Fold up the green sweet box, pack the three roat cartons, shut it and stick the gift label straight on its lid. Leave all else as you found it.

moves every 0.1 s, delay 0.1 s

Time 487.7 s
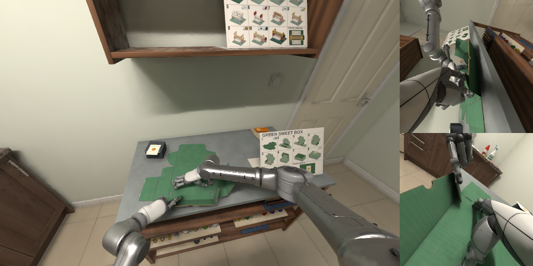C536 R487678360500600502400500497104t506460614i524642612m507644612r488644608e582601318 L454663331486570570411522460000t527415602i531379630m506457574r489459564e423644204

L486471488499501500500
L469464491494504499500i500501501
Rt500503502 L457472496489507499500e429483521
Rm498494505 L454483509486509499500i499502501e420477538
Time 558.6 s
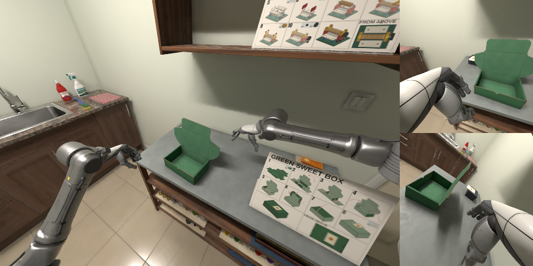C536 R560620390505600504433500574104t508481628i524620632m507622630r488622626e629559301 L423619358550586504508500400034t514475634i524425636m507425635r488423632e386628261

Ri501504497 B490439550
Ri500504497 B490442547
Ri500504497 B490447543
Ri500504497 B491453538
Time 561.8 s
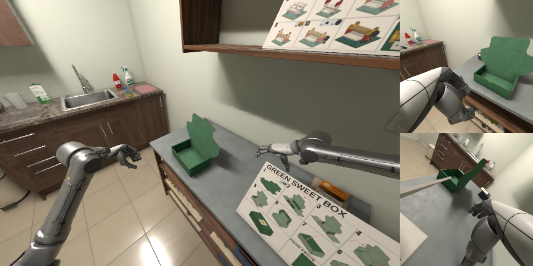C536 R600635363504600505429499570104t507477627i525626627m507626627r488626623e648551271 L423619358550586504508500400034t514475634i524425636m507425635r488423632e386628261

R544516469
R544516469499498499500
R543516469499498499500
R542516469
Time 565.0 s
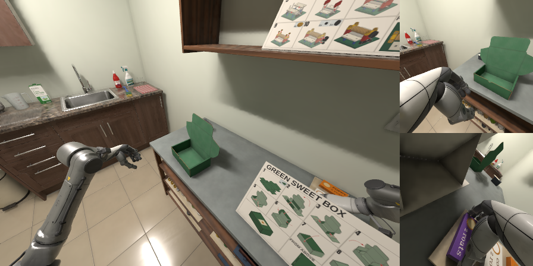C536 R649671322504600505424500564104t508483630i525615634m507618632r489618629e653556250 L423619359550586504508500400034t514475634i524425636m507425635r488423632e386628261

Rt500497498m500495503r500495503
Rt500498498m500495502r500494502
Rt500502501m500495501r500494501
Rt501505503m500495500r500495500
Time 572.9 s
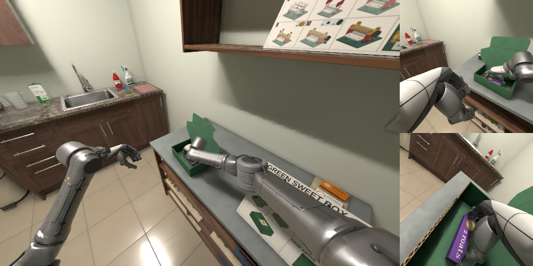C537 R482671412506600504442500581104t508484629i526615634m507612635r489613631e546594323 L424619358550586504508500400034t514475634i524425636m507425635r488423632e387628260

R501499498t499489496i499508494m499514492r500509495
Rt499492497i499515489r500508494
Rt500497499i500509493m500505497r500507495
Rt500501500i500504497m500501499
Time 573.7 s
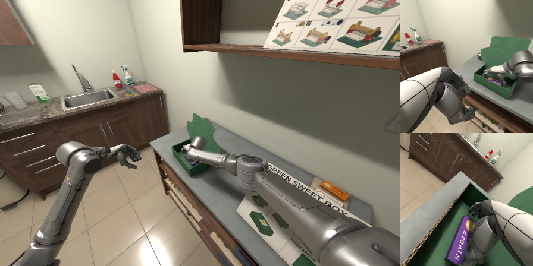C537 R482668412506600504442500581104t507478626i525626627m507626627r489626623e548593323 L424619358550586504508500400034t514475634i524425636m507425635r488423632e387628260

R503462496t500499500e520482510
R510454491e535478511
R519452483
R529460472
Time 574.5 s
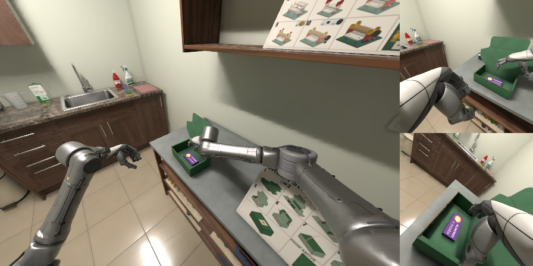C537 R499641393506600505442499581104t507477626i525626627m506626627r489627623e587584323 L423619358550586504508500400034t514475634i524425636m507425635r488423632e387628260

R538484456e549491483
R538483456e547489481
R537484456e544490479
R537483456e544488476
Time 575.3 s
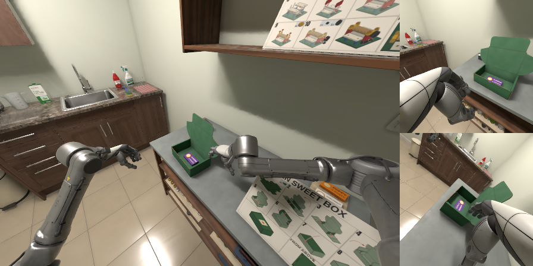C536 R532628358506600505442499581104t507477626i525626627m507626627r489627623e625575303 L423619358550586504508500400034t514475634i524425636m507425635r488423632e386628260

R546492514e524477481
R546495532500501499500e516477488
R545496538
R544496538500501499500
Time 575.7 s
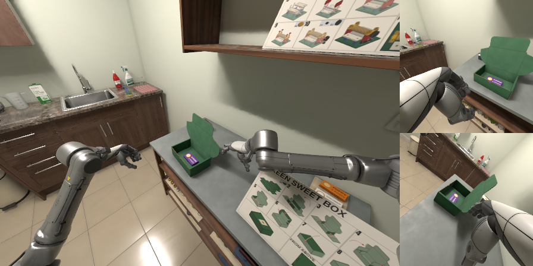C537 R551626371507600505442500582104t507477626i525626627m506626627r489627623e633565296 L423619358550586504508500400034t514475634i524425636m507425635r488423632e386628260

R543494538
R544495537501501499500
R545496534
R548501519502501499500
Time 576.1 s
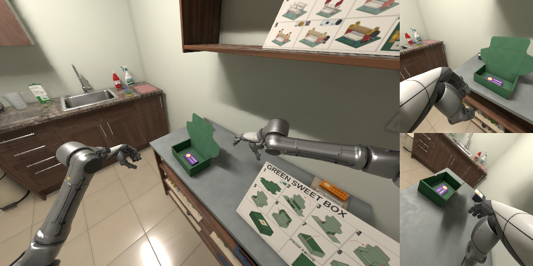C537 R569624386508600505443500582104t507477626i525626627m506626627r489627623e634559295 L423619358550586504508500400034t514475634i524425636m507425635r488423632e386628260

R551506502
R554510488501501499500
R554512481
R553513478501500498500e517488471
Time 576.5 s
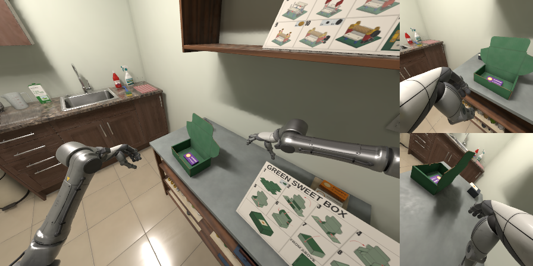C537 R588628383509599506444500583104t507477626i525626627m506626627r489627623e641556285 L423619358550586504508500400034t514475634i524425636m507425635r488423632e386628260

R552513478e514487475
R551513479500501499500
R552513479500501499500
R552514478
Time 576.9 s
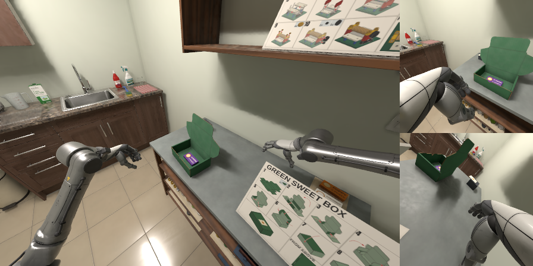C536 R610634374510599507444500583104t507477626i525626627m506626627r489627623e647551273 L423619358550586504508500400034t514475634i524425636m507425635r488423632e386628260

R552513478501501499500
R552513478
R551513478500501499500
R552513480
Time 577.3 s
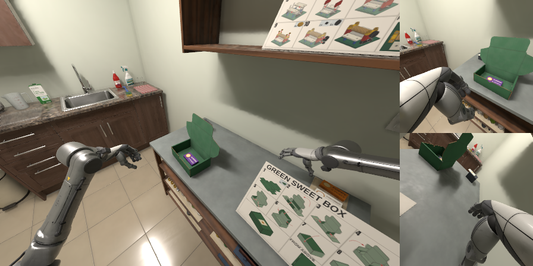C536 R634641365511599508445499583104t507477626i525626627m506626627r489627623e650547265 L423619358550586504508500400034t514475634i524425636m507425635r488423632e386628261

R552515482500500498500
R552515483
R552517484500501499500
R553517484500501499500
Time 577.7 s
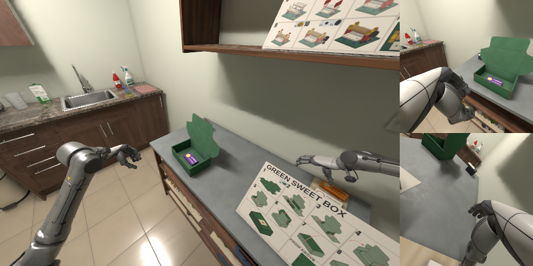C536 R654647359512599508445500584104t507477626i525626627m506626627r489627623e651550262 L423619358550586504508500400034t514475634i524425636m507425635r488423632e386628261

R553517484e499521502
R553516484
R551515486
R544514486
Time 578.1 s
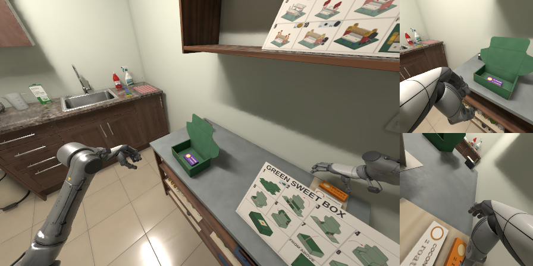C536 R678656352512599508445500584104t507477626i525626627m506626627r489627623e650561263 L423620358550586504508500400034t514475634i524425636m507425635r488423632e386628260

R534510489
R519505493
R506501497
hold
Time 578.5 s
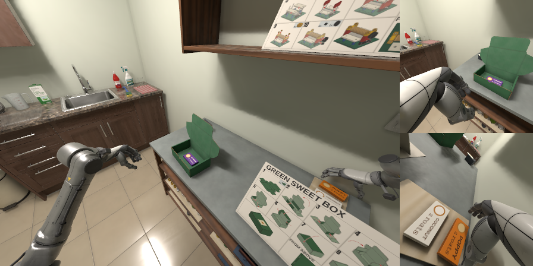C536 R685658350512599508445500584104t507477626i525626627m506626627r489627623e648568265 L423620358550586504508500400034t514475634i524425636m507425635r488423632e386628260

hold
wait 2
R499498499
hold
hold
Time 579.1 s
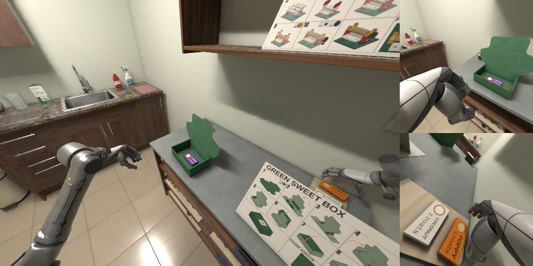C536 R685658350513599508446500584104t507477626i525626627m506626627r489627623e648568265 L423620358550586504508500400034t514475634i524425636m507425635r488423632e386628260

R499498499
hold
R498500500
R497512502
R496524503
R496526503
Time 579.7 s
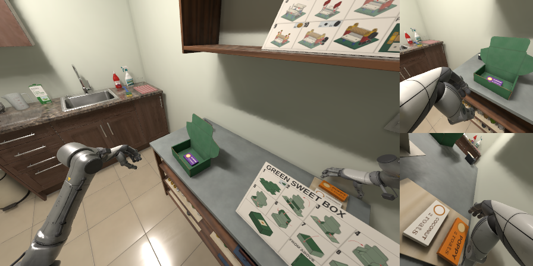C536 R685663351513599508446500584104t507477626i525626627m506626627r489627623e647572268 L423620358550586504508500400034t514475634i524425636m507425635r488423632e386628260

R497520501
R498514499
R499510498
hold
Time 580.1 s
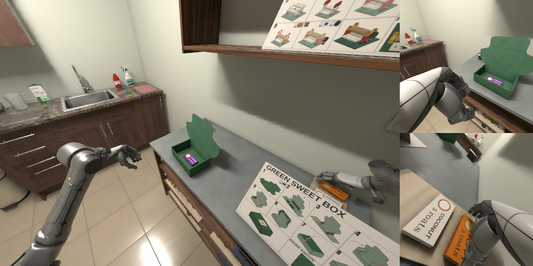C536 R684671351513599508446500584104t507477626i525626627m506626627r489627623e644578270 L423620358550586504508500400034t514475634i524425636m507425635r488423632e386628260

R499500499
hold
Rt500503501i500496503m500497503r500497502
Rt501505502i500495504m500495504r500495503
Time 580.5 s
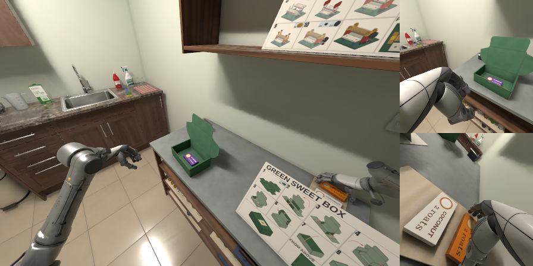C536 R684671351513599508446500584104t507478627i525624628m506624629r489625624e644579271 L423620358550586504508500400034t514475634i524425636m507425635r488423632e386628260

Ri500494504m500495504r500495503
Rt500503501i500493504m500494503r500496503
Rt500502501i500492504m500494503r500496503
Rt500502501i500493503m500494503r500496503
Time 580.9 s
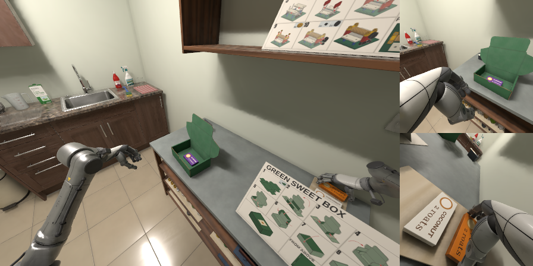C536 R684671351513599508446500584104t508482628i525617633m506618633r489620628e644579271 L423620358550586504508500400034t514475634i524425636m507425635r488423632e386628260

Rt500504502i500496501m500495502r500495503
Rt500504503i501500500m500495502r500494503
Rt500504503i500502500m500495501r500494502
Rt500499499m500496500r500494501
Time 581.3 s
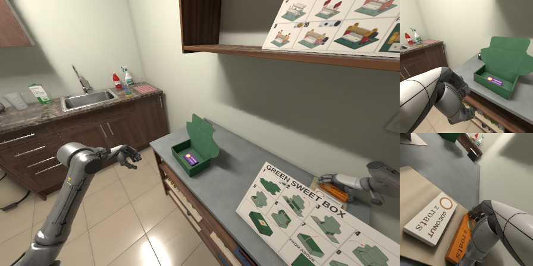C536 R684671351513599508446500584104t508485631i525615634m506612635r489612631e644579271 L423620358550586504508500400034t514475634i524425636m507425635r488423632e386628260

Rt500505501i500499500m500499500r500495500
Rt500511503i500496501m500499500r499500500
Rt500516505i500494502m500498501r500499500
Rt500515504m500496501
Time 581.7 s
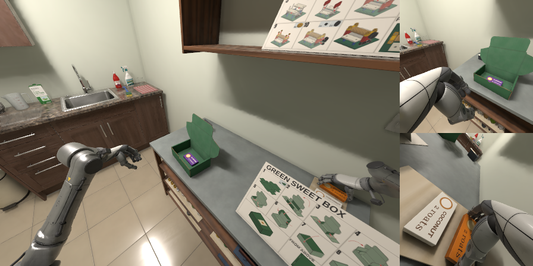C536 R684671351513599508446500584104t508487632i525614634m506612635r489612631e644579271 L423620358550586504508500400034t514475634i524425636m507425635r488423632e386628260

R498497499t500513503i500494502
R499495499t500513503r500497501
R499488499t499512503r500496501
R499479499t499512502e508484495
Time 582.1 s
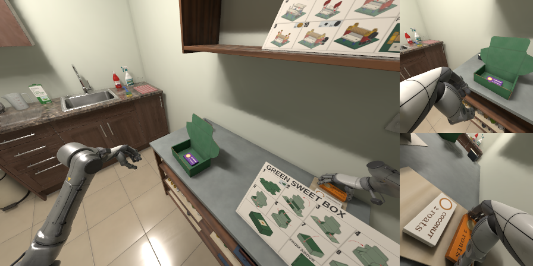C537 R684669351513599508446500584104t508487632i525613635m506611636r489611631e644577270 L423620358550586504508500400034t514475634i524425636m507425635r488423632e386628260

R499478498t499512502r500497501e507482495
Rt499512503
R499495499t499512503
Rt499512503r500498500
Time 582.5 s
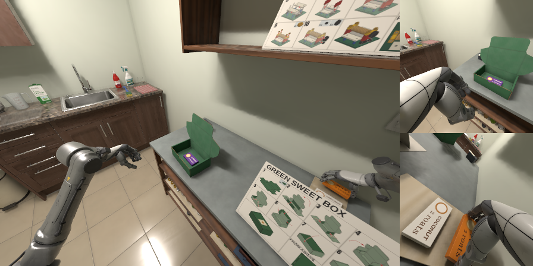C536 R684664351513599508446500584104t508487632i525613635m506611636r489611631e647572268 L423619358550586504508500400034t514475634i524425636m507425635r488423632e386628261

Rt499513503
R493494501t499512503
R481488504t499512502r500497501
R467482507t499512502
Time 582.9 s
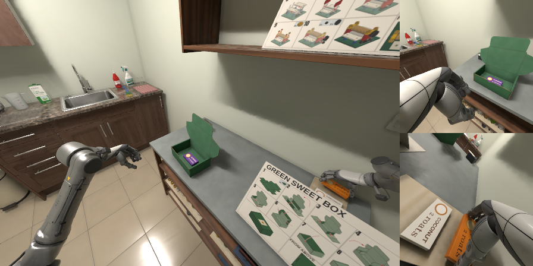C536 R679661353513599508446500584104t508487632i525613635m506611636r489611631e647569266 L423619358550586504508500400034t514475634i524425636m507425635r488423632e386628260

R455477510t499512502
R448475511t499512503i499494501e505465494
R446474512t498511502m500495500e502467500 Le500500502
R447474512t498511502e500471502 Le500500501
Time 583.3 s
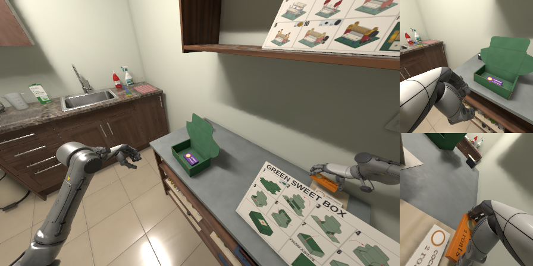C536 R659651358514599508446501584104t508487632i525612634m506611635r489611632e650555263 L423619358550586504508500400034t514475634i524425636m507425635r488423632e386628261

R447474512t498512502i500496501m500496500e498474504
R447475512t498511503
R446476513501499501500t498511503
R446478515t498511503
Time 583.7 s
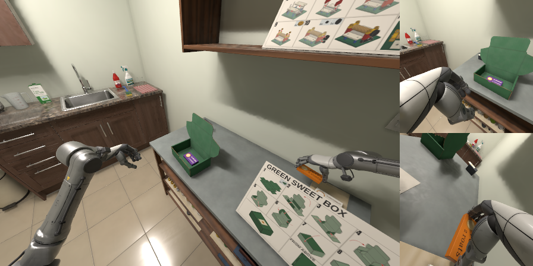C536 R640642363513599508445500584104t508487632i525612634m506611635r489611631e650545265 L423618358550586504508500400034t514475634i524425636m507425635r488423632e386628261

R446482517t498512503
R446484519t498512503
R446485520500499500500t498512503
R446484520t498512502
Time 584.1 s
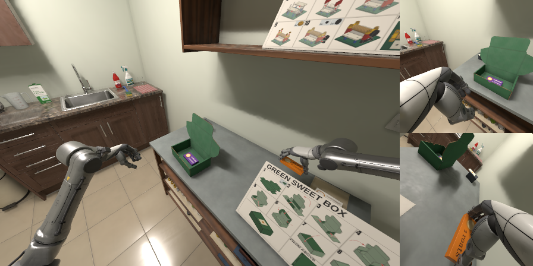C536 R616635372513599508444501583104t508487632i525612634m506611635r489611631e648547270 L423618358550586504508500400034t514475634i524425636m507425635r488423632e386628261

R446484520t498511502
R446484520t497511502
R447485519501499501500t497511503
R446485519t497511503e483510533
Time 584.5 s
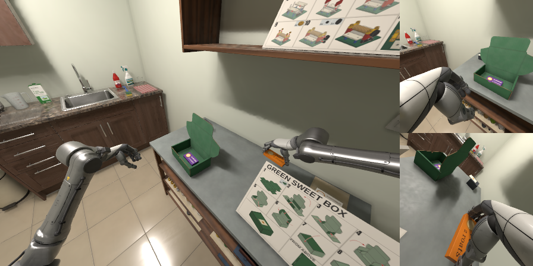C537 R594629381513599509444500583104t508487632i525612634m506611635r489611632e644552280 L423619358550586504508500400034t514475634i524425636m507425635r488423632e386628261

R447485519t497512503
R446485517t497512502
R445487511t497511502
R447490497500499500500t497511502
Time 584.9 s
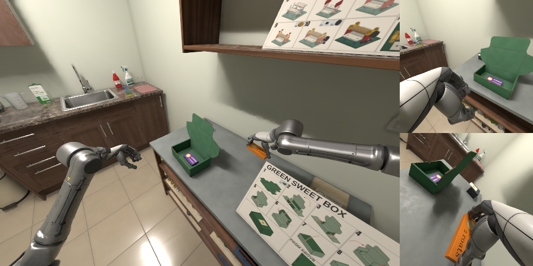C537 R575625387513599509444500583104t508487632i525612634m506611635r489611632e636557293 L423619358550586504508500400034t514475634i524425636m507425635r488423632e386628260

R451496479t497511502
R455501465t497511502
R456503459t497511502
R457502459500499500500t497511503e491515508
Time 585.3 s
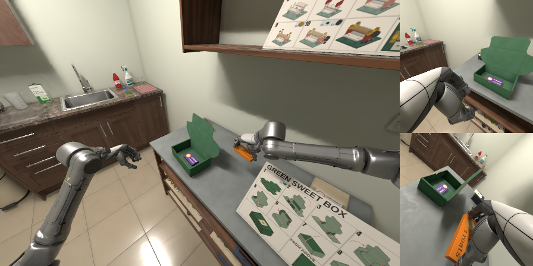C536 R553625374513599509443500582104t508487632i525612634m506611635r489611632e633562296 L423619358550586504508500400034t514475634i524425636m507425635r488423632e386628260

R456504460t497511503e489514511
R456504462t496511502
R454505464500499500500t496511502
R455507481t496511502
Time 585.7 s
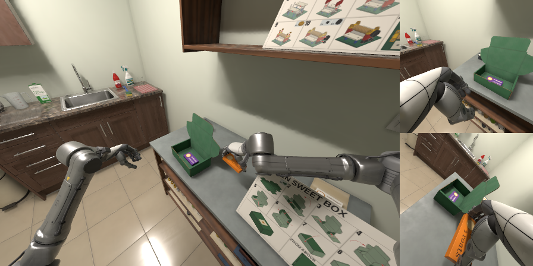C537 R537626360513599510442499582104t508487632i525612634m506611635r489611632e628569301 L423619358550586504508500400034t514475634i524425636m507425635r488423632e386628261

R457511507t496511502
R460515530t496511502
R461516540t496511502r501497501
R463516542t496511502e456509527
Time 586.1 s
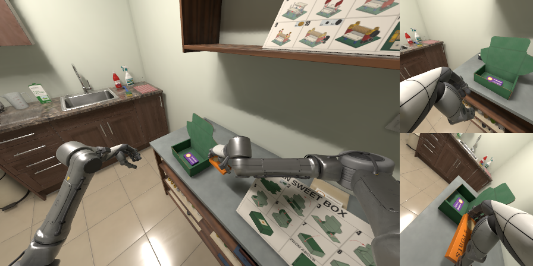C537 R518633371513599509442501582104t508487632i525612634m507611635r489611632e612577313 L423619358550586504508500400034t514475634i524425636m507425635r488423632e386628260

R465514542t496511502
R465514542t496511502r500498500
R465516542t496511502
R465515543501500501500t496511502
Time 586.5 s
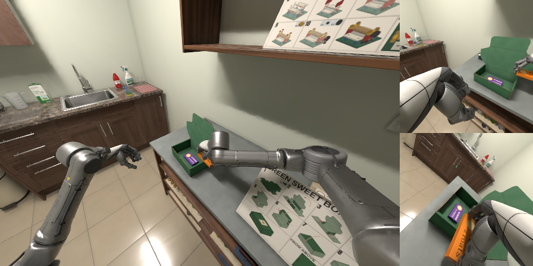C537 R503640389513599508442501581104t508487632i525612634m507611635r489611631e593581322 L423619358550586504508500400034t514475634i524425636m507425635r488423632e387628260

R465515543t496511502r500497501
R465516543t496511502
R466518541t496511502
R469525536t496511502r500498500e438506505
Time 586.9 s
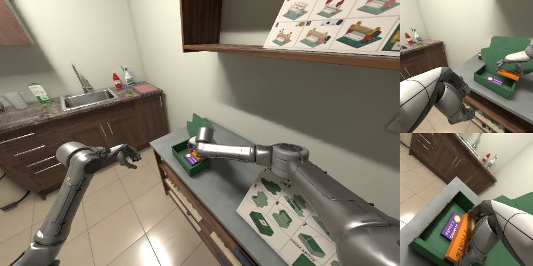C537 R490647404513599508442501581104t508487632i525612634m507611635r489611632e570583327 L424619358550586504508500400034t514475634i524425636m507425635r488423632e387628260

R474537528t496511502m500495501
R483539517t496511502i500495502
R494533507t496511502r500497501
R502523502t496511502
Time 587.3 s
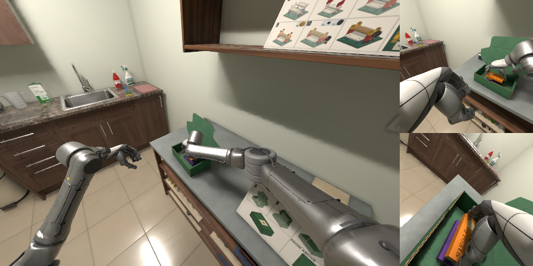C537 R482663412513599508442501581104t508487632i525613635m507611636r489611631e551589325 L424619358550586504508500400034t514475634i524425636m507425635r488423632e387628260

R504515500t496511502
R503510499t496511502
R501505498t496511502
R501502499t496511502
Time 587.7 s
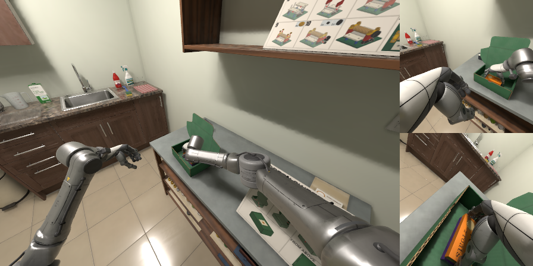C537 R482667412513599509442500581104t508487632i525613635m507611636r489611632e548592324 L424619358550586504508500400034t514475634i524425636m507425635r488423632e387628260

Rt496511502
Rt496511502
Rt496511502
Rt496511502
Rt498505501i500497501m500498500r500499500
Rt500501500i500499500m500500501r500500501
Rt500499500i500501500m500501500r500501500
Ri500501499
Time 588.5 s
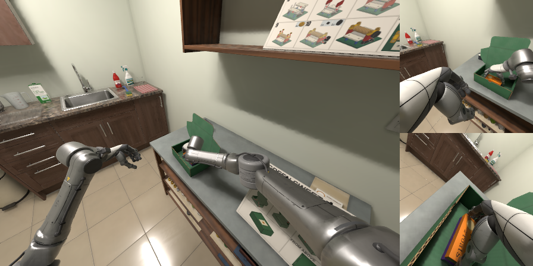C537 R482667413513599509442500581104t508485631i525614634m507612636r489612632e547592324 L424619358550586504508500400034t514475634i524425636m507425635r488423632e387628260

Rt500500501i500501499m500501499r500501499
Rt500500501i500503498m500502499r500502499
R502500498t500498499i500508495m500505497r500505497
Rt500495496i500510493m500508495r500509495
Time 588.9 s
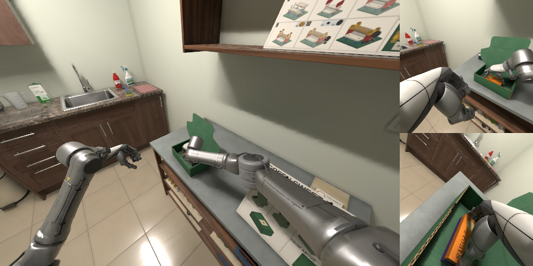C537 R482668412513599509442500581104t508482630i525618632m507616633r489616630e547592324 L424619358550586504508500400034t514475634i524425636m507425635r488423632e387628260

Rt499492494i500514490m500510494r500509494
Rt499493496i500509494m500509495r500509494
R501494498t500498499i500503498m500505497r500505497
R501488498i500498501
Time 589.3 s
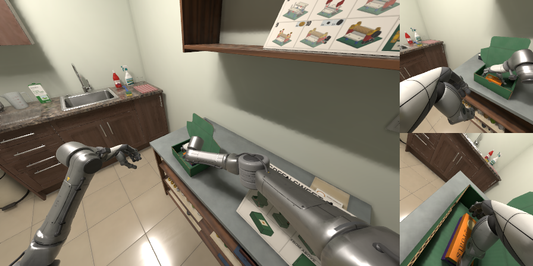C537 R482667412513599509442500581104t507475626i525629625m507625628r489625623e548592324 L424619358550586504508500400034t514475634i524425636m507425635r488423632e387628260

R502479498i500497502
R502471499t500501500
R507464494t500501500i500497502m500496502r500497502e521481510
R517460484t501505502i500494504m500493505r500493505
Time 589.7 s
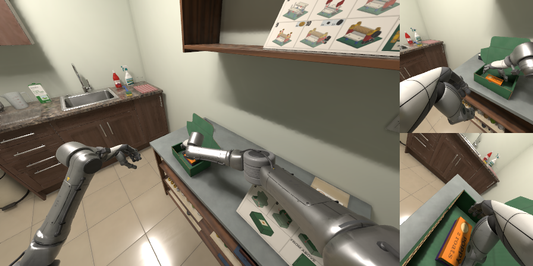C537 R483657412513599510442499581104t507477626i525625627m507625628r489625624e555587327 L424619358550586504508500400034t514475634i524425636m507425635r488423632e387628260

R529462473t501508504i500492505m500490506r500490506
R535470463t501510505i500490506m500489505r500489506
R537478458t501508504i500489505m500489503r500489503
R537482456t500503502i500489504m500490502r499489501
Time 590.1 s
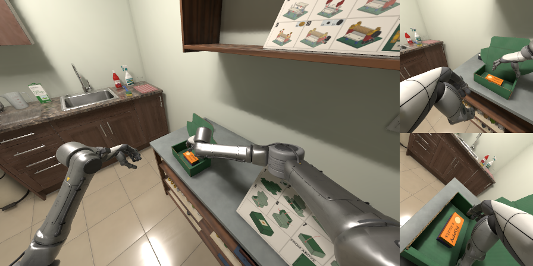C537 R495644399512599511442499581104t508487631i525614634m507611635r489612631e579583326 L424619358550586504508500400034t514475634i524425636m507425635r488423632e387628260

R537484457t500499500i500489502m500491501r499490500e550491488
R537484456t500501500i500491500m500490500r500490500e548489486
R538484456t501505502i500492500m500490500r500490500
R538484456t501508502i500492500m500495500r500494500
